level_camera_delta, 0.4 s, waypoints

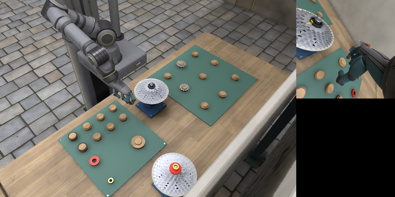R -93 744 611, -4 100 -5, 83 1 -56, 28, tips 13 11 92, 13 68 93, 5 36 62. Base. Camera 892, 1 77 64, 100 -1 0

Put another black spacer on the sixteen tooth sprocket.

R379552401504474497502t500498499i500501498m500500501 B500500500
